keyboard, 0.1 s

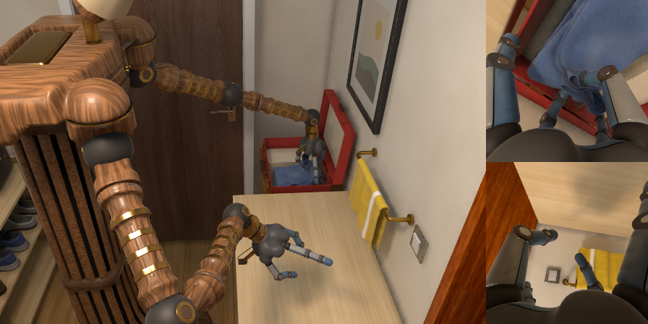R 164 1053 912, 67 74 3, 39 -39 84, 57, tips 0 -38 179, 146 0 157, 0 38 179, -146 0 158. L 335 1241 1690, 9 100 1, -99 9 -4, 12, tips 0 29 176, 116 0 177, -4 -3 173, -116 0 177. Base. Camera 1341, 0 58 81, 100 1 0

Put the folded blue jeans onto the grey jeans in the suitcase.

L> x12
